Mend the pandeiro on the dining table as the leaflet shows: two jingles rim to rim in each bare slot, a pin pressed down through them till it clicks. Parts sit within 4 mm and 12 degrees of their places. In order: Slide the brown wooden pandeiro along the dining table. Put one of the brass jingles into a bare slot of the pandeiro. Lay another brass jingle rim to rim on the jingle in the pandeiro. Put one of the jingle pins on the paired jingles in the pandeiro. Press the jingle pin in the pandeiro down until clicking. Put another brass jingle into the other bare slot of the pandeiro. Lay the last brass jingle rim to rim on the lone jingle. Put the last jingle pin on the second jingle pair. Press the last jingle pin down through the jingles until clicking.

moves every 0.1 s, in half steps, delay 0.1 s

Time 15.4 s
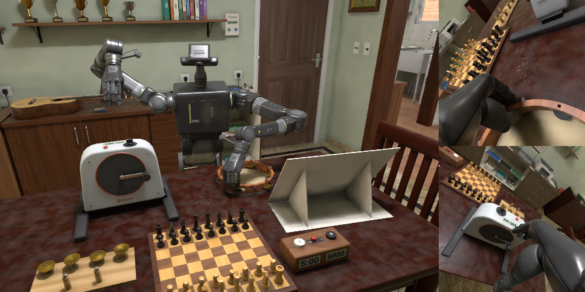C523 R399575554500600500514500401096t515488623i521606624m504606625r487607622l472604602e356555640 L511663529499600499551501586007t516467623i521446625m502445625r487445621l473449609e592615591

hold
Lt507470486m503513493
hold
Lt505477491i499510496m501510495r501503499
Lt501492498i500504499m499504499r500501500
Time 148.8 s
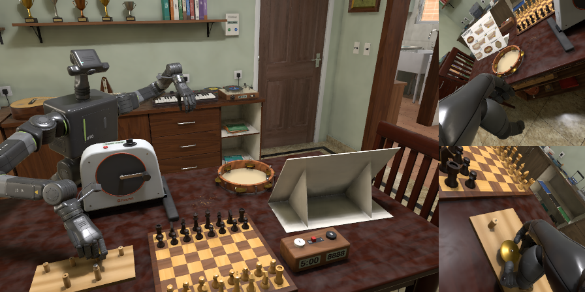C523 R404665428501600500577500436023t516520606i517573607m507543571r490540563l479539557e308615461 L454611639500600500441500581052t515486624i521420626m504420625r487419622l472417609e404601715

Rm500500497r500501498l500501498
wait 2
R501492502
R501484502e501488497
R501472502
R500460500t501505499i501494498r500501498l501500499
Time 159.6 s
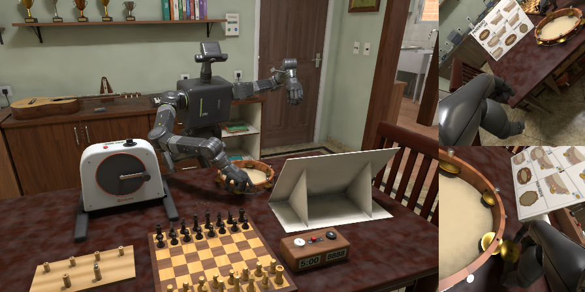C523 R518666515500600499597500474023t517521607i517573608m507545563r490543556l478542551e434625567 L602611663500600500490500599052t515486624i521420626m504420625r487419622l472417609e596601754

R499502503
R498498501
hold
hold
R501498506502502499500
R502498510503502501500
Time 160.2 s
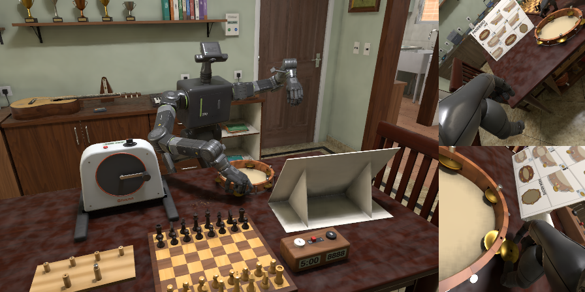C523 R518668516500600499597500474023t517521607i517573608m507545563r490543556l478542551e434626568 L602611663500600500490500599052t515486624i521420626m504420625r487419622l472417609e596601754

R502498514
R503498516
R501500517
R503498516
R503498516
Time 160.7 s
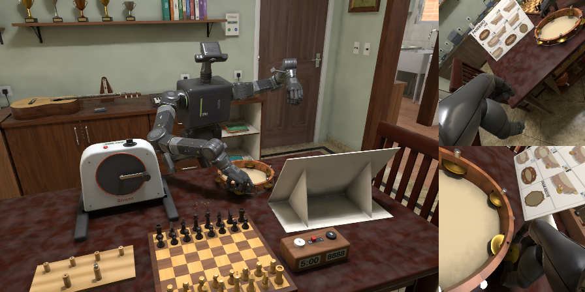C523 R520669520500600500596500473023t517521607i517573608m507545563r490543556l478542551e433627568 L602611663500600500490500599052t515486624i521420626m504420625r487419622l472417609e596601754

R503498516
R501500513
R500502509
hold
R498500501
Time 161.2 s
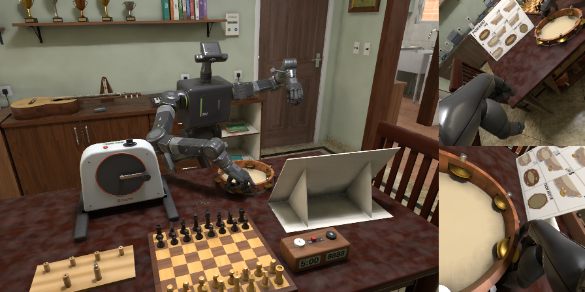C523 R521669523500600500596500473023t516521607i517573608m507545563r490543556l478542551e432627568 L602611663500600500490500599052t515486624i521420626m504420625r487419622l472417609e596601754

hold
hold
Rt500505499i501495499
Rt500501500i500499500
Rt500499500i500501500
Rt500498500i500502500
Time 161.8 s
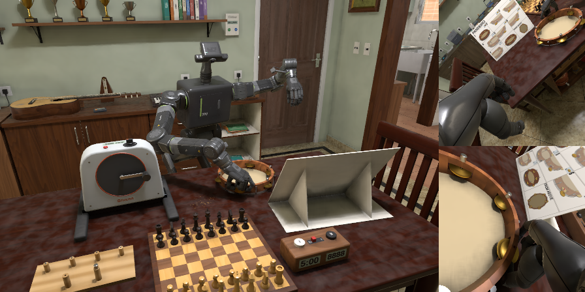C523 R521669523500600500596500473023t516521607i517573608m507545563r490543556l478542551e432628568 L602611663500600500490500599052t515486624i521420626m504420625r487419622l472417609e596601754

Rt499497500i499503500
Rt498496501i499503500
Rt499496501i499504500
Rt501497500m500499504r500499502l500499501
Rt501499500m500499506r500500504l501497503
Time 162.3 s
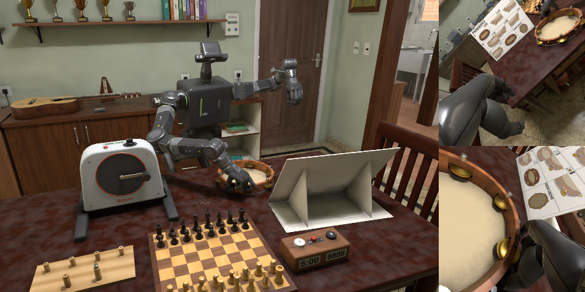C523 R521669523500600500596501473030t515516608i516578608m507545563r490543556l478542551e432628568 L602611663500600500490500599052t515486624i521420626m504420625r487419622l472417609e596601754

Rm500500507r500499504l501498506
R496498495m500500506r500498506l500499504
R493498485m500500505r500498505l500500502
R492498477m500500504r500500503l500500502
R491498475r500500502
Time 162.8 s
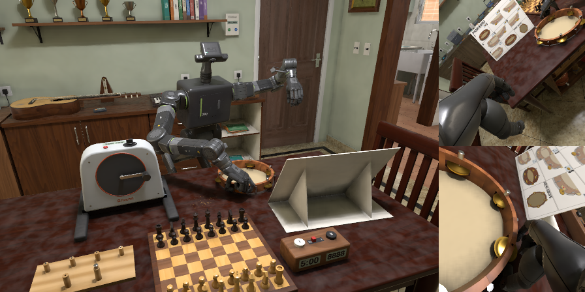C523 R520669520500600500596500473031t515516607i516579608m507543573r490540564l478540556e432627568 L602611663500600500490500599052t515486624i521420626m504420625r487419622l472417609e596601754

R492498477t501505499i501494500r500500502l501499503
R494500481t502510499i502489500
R494504487t500502500i500499499
R497506493t500502499i500498499m500500497r500500498l500501498
R499506498i500496500m499500500r500499500l500500501
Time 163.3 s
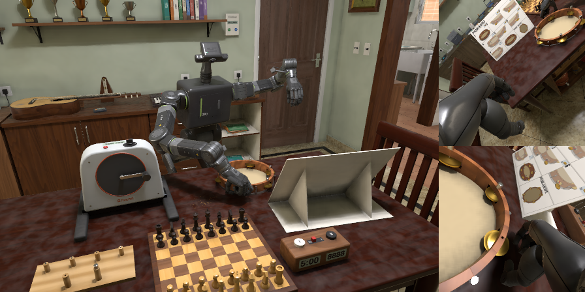C523 R519670515500600500596501473022t516521607i517573607m507544574r490541566l479539559e435627568 L602611663500600500490500599052t515486624i521420626m504420625r487419622l472417609e596601754

Rt501502500i501496501m500500501r500500501l500500501e499494498
Rt501503500i501496500m500500502r500500501
R497496499t501504500i500498500
hold
Rt500499500i500499500
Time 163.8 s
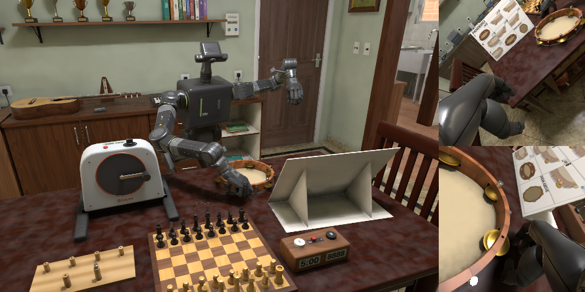C523 R519671515500600500596500473016t517525606i517568608m506544574r490540566l479539560e435626568 L602611663500600500490500599052t515486624i521420626m504420625r487419622l472417609e596601754

Rt500501500i501496499m500500498r500500498l500500498
R499498503t500499500i500499500m499500500r499500500l501500500
R499498507t500502499i500498499m500500499r500500499l501500499
R500498509t500501500i499502500m500500501r500500501l500500501
R500498511
R500498511l500500501
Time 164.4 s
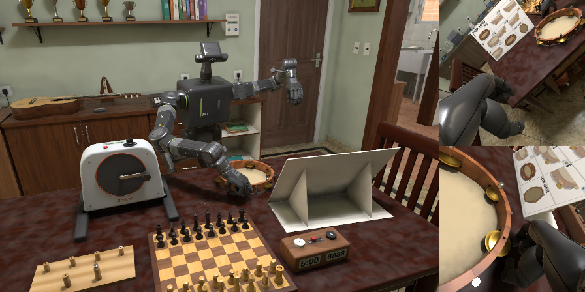C523 R519671516500600500596500473013t517526606i518565607m506544574r490540565l479539559e435626568 L602611663500600500490500599052t515486624i521420626m504420625r487419622l472417609e596601754

R500498509
R500498511
R500498511499500498500
R500498509
hold
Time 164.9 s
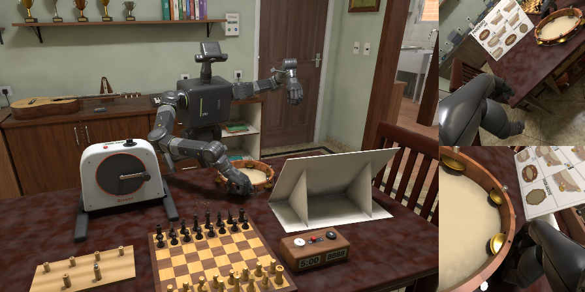C523 R520671519500600500596500473014t517527606i517567607m506544574r490540566l479539560e433627568 L602611663500600500490500599052t515486624i521420626m504420625r487419622l472417609e596601754

hold
hold
hold
R496490491t499494500i499506500
R493480485t498490502i498511501
R495460489t498488503i498512503
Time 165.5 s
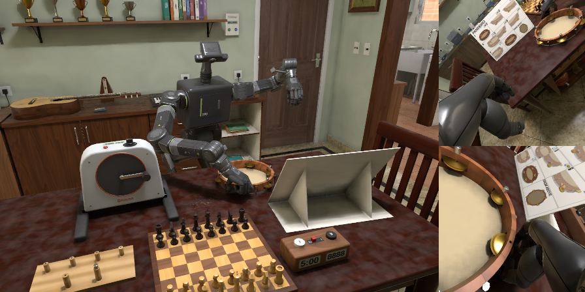C523 R520670519500600500596500473016t517525606i517568607m506544574r490540566l479539560e433627568 L602611663500600500490500599052t515486624i521420626m504420625r487419622l472417609e596601754

R497442497
R497430499
R498434501
R498446501
R498464501
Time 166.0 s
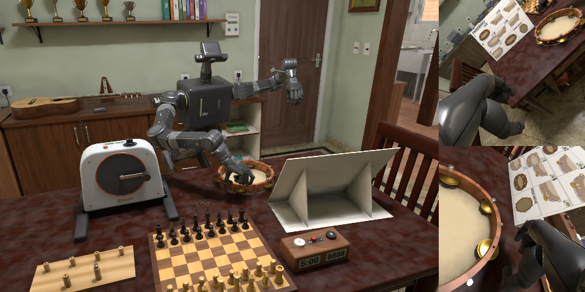C523 R519656517501600500596499473033t515514609i515580610m506544574r490540566l479539560e434621566 L602611663500600500490500599052t515486624i521420626m504420625r487419622l472417609e596601754

R498480501
hold
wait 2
Rt501498504i500503505m500500504r500500501
Rt503492511i501511512m499503521r500498512l501499504
Rt500483513i503520513m498525542r498512541l501501526
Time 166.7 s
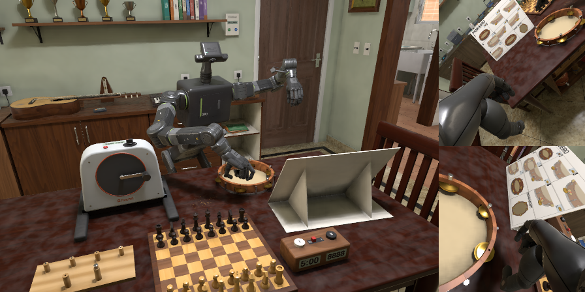C523 R519652517500600500596500473034t515513610i515581612m506544575r490540566l479539560e434619566 L602611663500600500490500599052t515486624i521420626m504420625r487419622l472417609e596601754

Rt499479509i504517508m498548543r496539553l497524546
Rt501484503i505512501m499557527r497564539l492559539
Rt501492501i503505500m500533510r500548516l492561515
Rt499497500i502503500m500517501r501525500l497535498
Rm500507499r501512498l500512495
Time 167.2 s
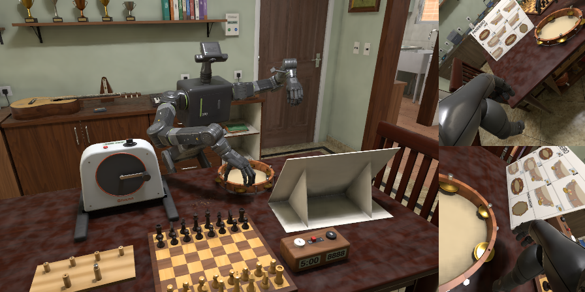C523 R519652517500600500596500473096t517489623i520605624m504599626r487595624l472590609e434619566 L602611663500600500490500599052t515486624i521420626m504420625r487419622l472417609e596601754

Rt499499500l500507496
Rt499503501i500498501m500498500r500499499l500497502
R498498501500506500500t500508501i500493501m500491500r500489500l500490505
R499498503500514500500t500513501i500488501m500488500r500488500l500490504
R498500505500520500500t500512500i500488500m500488500r500488500l500496501
